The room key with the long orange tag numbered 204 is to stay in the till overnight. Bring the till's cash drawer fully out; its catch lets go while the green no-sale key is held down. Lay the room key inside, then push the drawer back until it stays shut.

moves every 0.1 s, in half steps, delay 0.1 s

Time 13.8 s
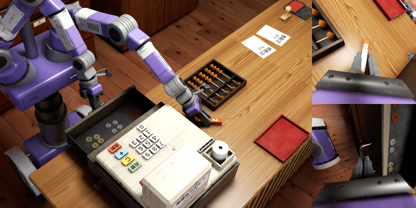C549 R448813508517595473567468433007e398701552 L564819502565576490498488401019e474741550

Re496494477
Re495494474
Re496492473
Re496492471
Re494494470
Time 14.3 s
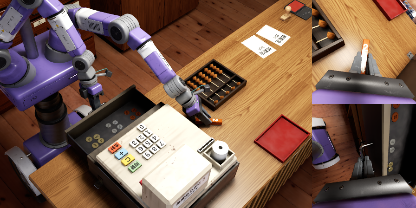C549 R448813508517595472567468433008e397699548 L564819502565576490498488401019e476741552

R493502508 L499494504
R486502514 L496482509
R471502530 L495460519498496499500
R456502547 L490436532498492499500
R446502556 L482418542500490500500
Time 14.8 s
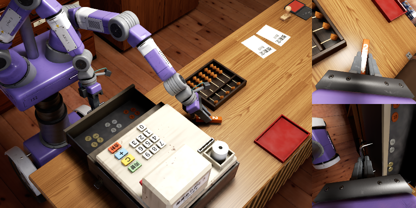C549 R446813510517594472567468433007e395698546 L563815503565576490499488401019e475736554

R443502559 L476412546502490501500
R447500554 L458414542500490500500
R454500547 L439420535500490500500
R461500539 L423436522500490500500
R465500536 L408454510500492500500
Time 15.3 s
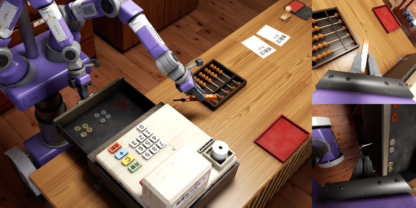C549 R434813522518594472567467433007e387695557 L554793514565576496508488401019e466714562

R471500532 L399470500502494501500
R475500527 L393482493502494501500
R472500528 L392488490500494500500
R471502530 L391486492500494500500
R479500522 L390490490500494500500
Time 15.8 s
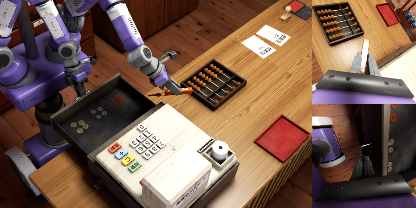C549 R431813525519594471566466433008e384694561 L527786513565576500514488402019e451700565

R489500511 L389496487500494500500
R493500506 L393508482500492500500
R496500505 L402524477500488500500
L415540471500486500500
L427546472500484500500
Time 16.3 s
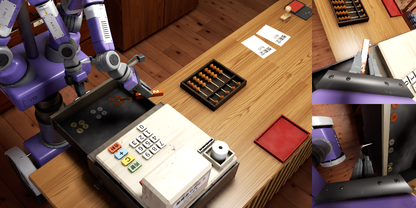C549 R431813525518594472567468433008e385694559 L499787508565576505522488403019e440697561

L448540478500486500500
L467528485500492500500
L484514492500496500500
hold
hold
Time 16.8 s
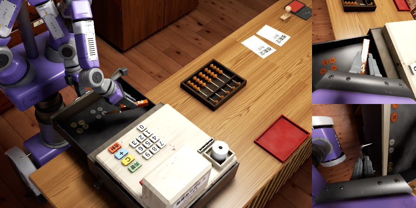C549 R431813525517594472567468433007e385694559 L486796502565575512531488406019e435702550

L499500502
hold
L500502500
L500510500
L499524502
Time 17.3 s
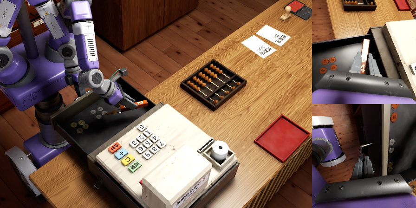C549 R431813525517595472567468433007e385694559 L486797502564576512531488406019e435702550

L499544502
L499558502
L499556502
L497544501
L500532500
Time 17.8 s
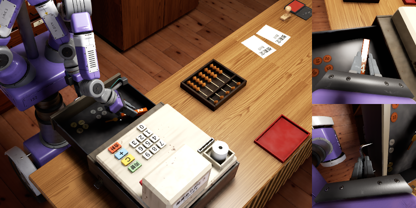C549 R431813525517595472567468433007e385694559 L486810502564575512531488406019e435708543

L500522500500500500521
L499512502
hold
hold
hold
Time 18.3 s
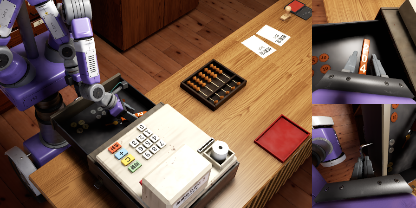C549 R431813525517595472567468433007e385694559 L486814503564576512531488406040e435711540

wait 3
L502488501
L503474503
L506450507
R497500503 L509430510
R504500495 L520416516500506500500
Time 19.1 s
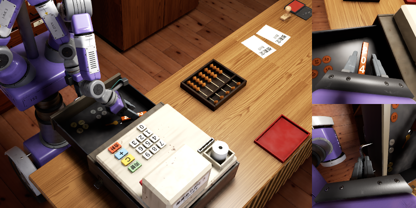C549 R431813525517595472567468433007e385694559 L487808503564575512531488406040e436707544

R515500484 L528412522501512498520
R536500462e527506459 L542416529503518497500
R557500441 L554428534504526495500
R568500430 L560444538504530495500
R569500428 L560454540504534495500
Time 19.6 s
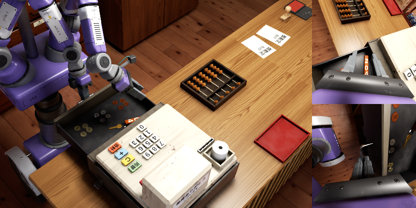C549 R437813519516595473567470433008e390695552 L496785510567574504517489402048e439695563

R570500429 L558462539504534495500
R571500427 L556468539504534495500
R572500425 L551472535502530494500
R571500427 L546476531502526494500
R571500427 L533482521503520497500
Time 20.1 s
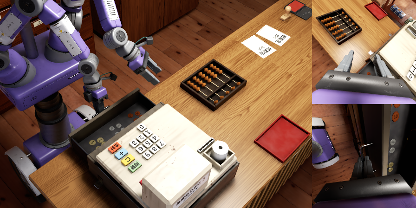C549 R454813502515595474567471432007e400701537 L511774522569571484486492401060e443689584

R570500429 L519490512503512499500
R563500436 L509496504
R553500446 L504500500
R545500455
R539500461
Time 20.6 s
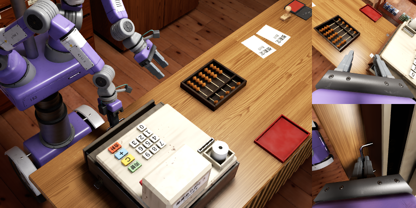C549 R469813486515595473567471432007e408710527 L515771525568570478475494403060e443689591

R534500468
R528500472
R531500469e506514479 L504502495500500500500
hold
L507506494
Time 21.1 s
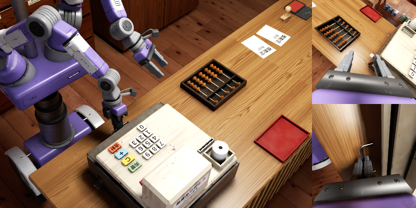C549 R472813483513596475568473432008e410714522 L515771526569569478476494403060e443689590

hold
R531500469
hold
L509506493
L511508489
L513510488
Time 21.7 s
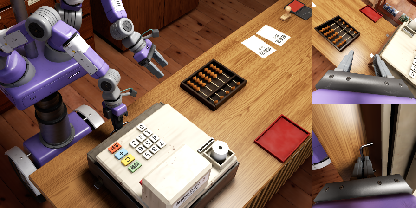C549 R472813483513596475568473432007e410714522 L515771525569569478476494403060e443689590

hold
hold
hold
R521500480
R513500490
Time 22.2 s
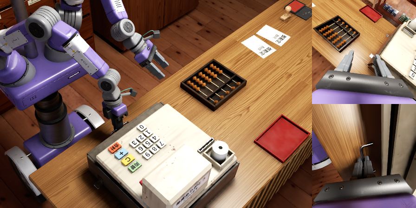C549 R472813483513596475568473432007e410714522 L516772525569569478476494403060e444689589

R502500501
R495500509
R491500512
hold
hold
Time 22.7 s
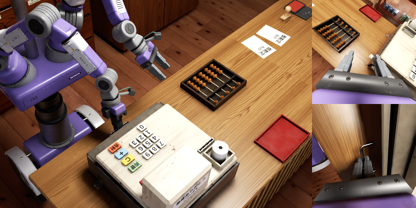C549 R472813483517595472567468433008e408711524 L517772524568570478476494403060e444689589

hold
R503500499
R510500491
hold
R506500496500502500516
hold
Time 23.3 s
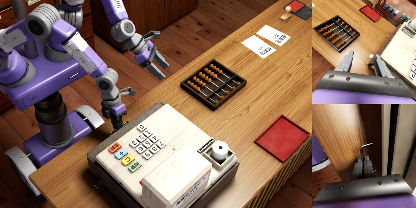C549 R472813483516595473567469432007e409712524 L516772524568570478476494403060e444689589

hold
hold
hold
hold
hold
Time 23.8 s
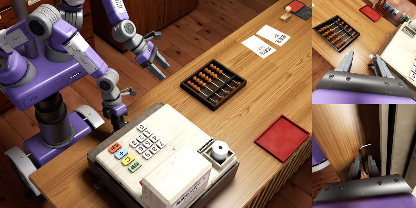C549 R473813483516595473567469432024e409712524 L517772524568570478476494403060e444689589

R497492503
R495480507
R494460510
R492442516500500500536
R488426521
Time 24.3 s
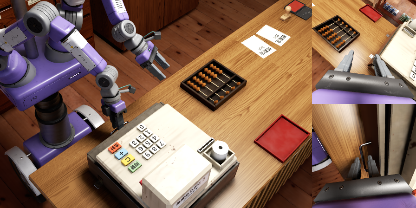C549 R472809484516595473566469432024e407709525 L516772524568570478476494403060e444689589

R484418524
R487424523
R488436519500500500500
R493456512
R495472507
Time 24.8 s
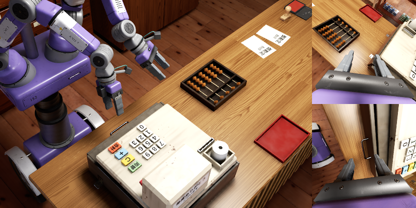C549 R468789490517595473566469432060e396699530 L516772524568570478476494403060e444689589

R499488504
hold
hold
hold
hold
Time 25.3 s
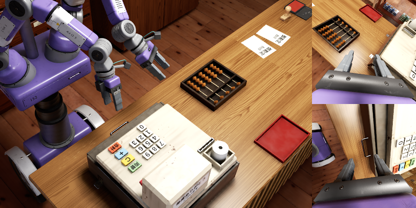C549 R467785491516595473566469432060e394697530 L516772524568570478476494403060e444689589

hold
hold
hold
hold
hold
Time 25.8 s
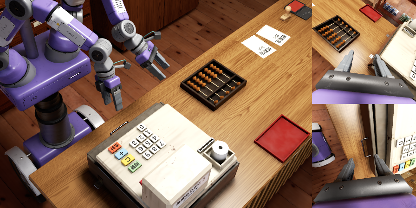C549 R468785491516595473566469432060e394697530 L516772524568570478476494403060e444689589

hold
hold
hold
hold
hold
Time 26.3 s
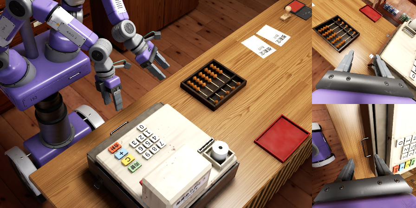C549 R468785491516595473566469432060e394697530 L516772524568570478476494403060e444689589

done
